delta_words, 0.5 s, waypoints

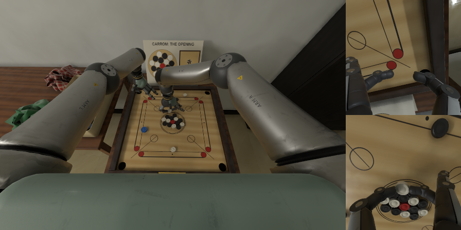R -19 657 454, 6 100 2, 97 -6 25, 24, tips 0 -23 129, 23 83 144, 0 18 130, -23 90 140. L -217 622 588, -1 100 1, -94 -1 35, 37, tips 0 28 129, 23 -99 133, 0 -27 131, -23 -101 130. Base. Head 0 57. Camera 683, 0 84 54, 100 0 0

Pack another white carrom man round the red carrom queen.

R right 2 down 14 close 14t500505498i500505496m500493497r500500500 L right 1 down 1 close 1t500500500i500496496m500500500r500499498 B500500500 E502500
